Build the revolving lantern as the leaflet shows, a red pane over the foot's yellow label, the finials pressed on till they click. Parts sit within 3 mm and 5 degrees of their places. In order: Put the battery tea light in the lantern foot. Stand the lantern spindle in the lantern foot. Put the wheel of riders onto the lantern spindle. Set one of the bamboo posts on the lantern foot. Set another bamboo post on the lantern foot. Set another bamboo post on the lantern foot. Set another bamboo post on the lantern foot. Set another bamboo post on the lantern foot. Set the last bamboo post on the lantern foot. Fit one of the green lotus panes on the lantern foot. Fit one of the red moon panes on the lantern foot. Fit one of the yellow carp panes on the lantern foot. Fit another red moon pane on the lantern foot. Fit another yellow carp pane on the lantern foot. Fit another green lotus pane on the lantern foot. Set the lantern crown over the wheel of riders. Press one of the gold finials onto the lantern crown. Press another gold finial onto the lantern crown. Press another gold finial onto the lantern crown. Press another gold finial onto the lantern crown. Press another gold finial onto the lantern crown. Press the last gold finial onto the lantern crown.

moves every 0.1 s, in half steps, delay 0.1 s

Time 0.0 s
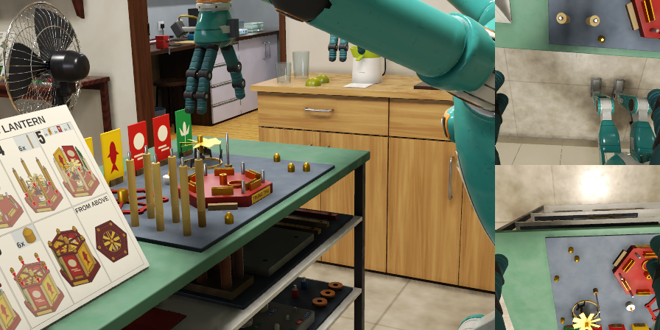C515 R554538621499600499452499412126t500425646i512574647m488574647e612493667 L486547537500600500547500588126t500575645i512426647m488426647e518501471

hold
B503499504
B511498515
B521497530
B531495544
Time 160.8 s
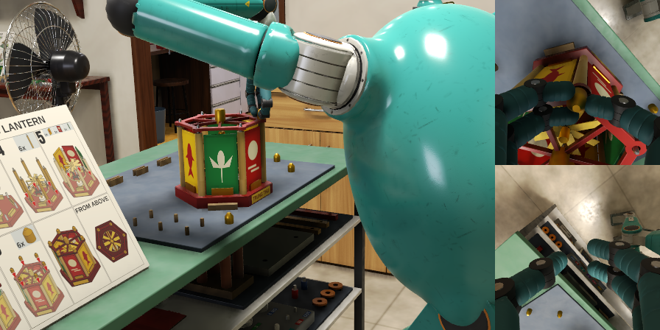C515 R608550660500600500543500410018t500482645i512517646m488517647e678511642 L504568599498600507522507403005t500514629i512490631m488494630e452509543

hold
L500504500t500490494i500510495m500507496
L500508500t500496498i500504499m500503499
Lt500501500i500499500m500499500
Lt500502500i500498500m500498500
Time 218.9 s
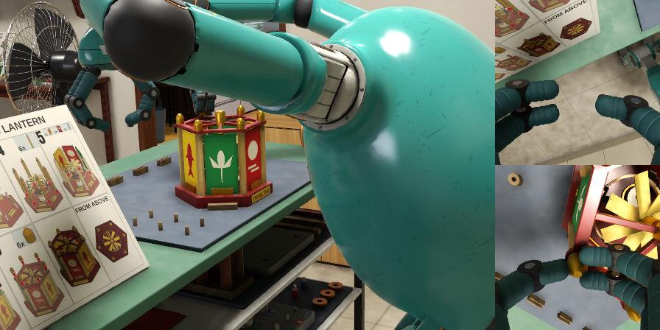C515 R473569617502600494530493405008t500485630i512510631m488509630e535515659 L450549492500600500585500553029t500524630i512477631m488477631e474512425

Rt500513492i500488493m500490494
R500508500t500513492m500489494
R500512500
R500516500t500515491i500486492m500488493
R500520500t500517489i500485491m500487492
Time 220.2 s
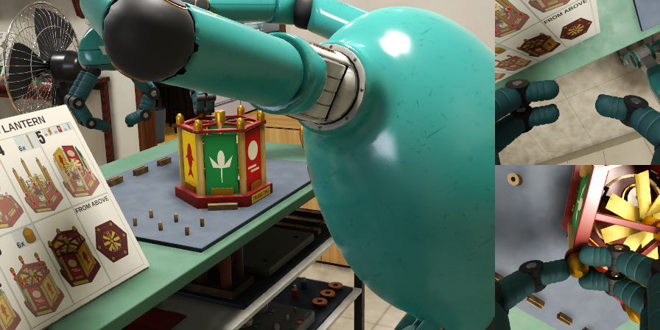C515 R473569617502600494530493405006t500486629i512510631m488508630e535516659 L450549492500600500585500553029t500524630i512477631m488477631e474512425

Ri500488493
hold
Rt500510493i500490494m500492495
R500502500t500503498i500496498m500497498
R500506500t500499500i500501500m500501500
Rt500498500i500502500m500502500
Rt500497500i500504500m500504500
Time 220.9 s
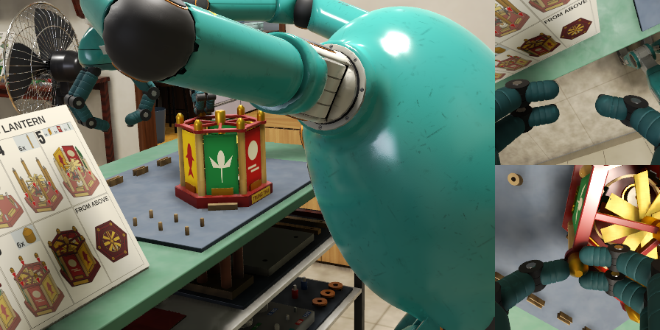C515 R473569617502600494530493405008t500485630i512510631m488509631e535516659 L450549492500600500585500553029t500524630i512477631m488477631e474512425

R500500500t500496500i500504500m500504500
R500498500t500489499i500514499m500515499
R500490500t500484501i500519499m500520500
R500482500t500488500i500515499m500516500e503484497
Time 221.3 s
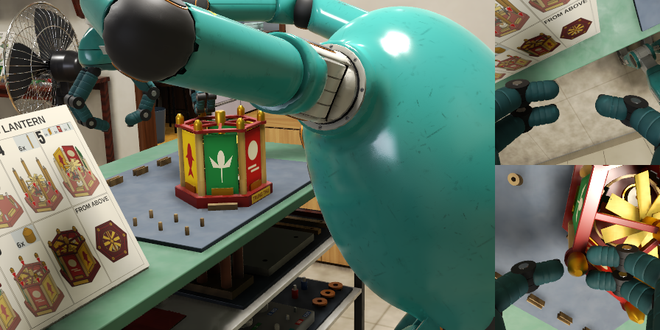C515 R473569617502600494530493405024t500477630i512519631m488518630e535516659 L450549492500600500585500553029t500524630i512477631m488477631e474512425

R500474500t500493501
R502470501t500498500
R513470506500498500500
R527474514502494501500t500501499
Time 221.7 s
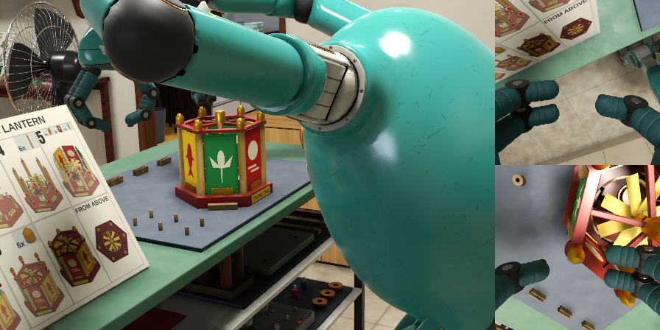C515 R473563618502600494530493405046t500468630i512530630m488530631e536513658 L450549492500600500585500553029t500524630i512477631m488477631e474513425

R551476527502488501500
R574474538502486501500
R589474544502484501500
R595476548502482501500e598492528
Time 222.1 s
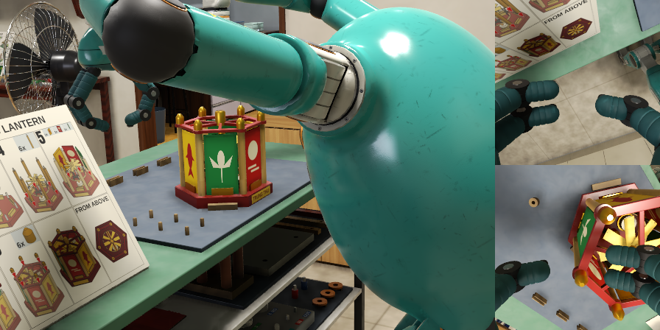C515 R486557624501600495538495408045t500468629i512531630m488530631e546511663 L450549492500600500585500553029t500524630i512477631m488477631e474513425

R595480548502482501500e602492521
R595480546502482501500e606494514
R597484546502482499500e609496506
R597486546502484501500
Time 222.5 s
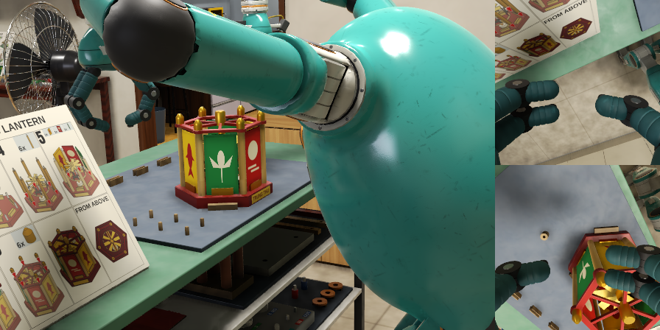C515 R507552635501600497551497414045t500469629i512531630m488530631e569509668 L450549492500600500585500553029t500524630i512477631m488477631e474512425

R598488544502484501500
R598488544502482499500
R589492538502484499500
R574498532502488501500
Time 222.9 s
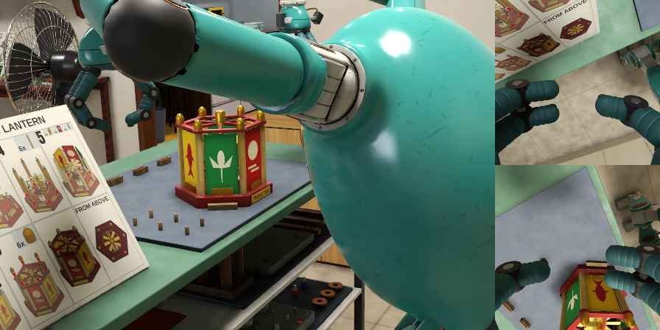C515 R528550644500600499561499421045t500469629i512531630m488530631e595510666 L450549492500600500585500553029t500524630i512477631m488477631e474512425

R552502523500492500500
R531502515500494500500
R513500506
R504500501
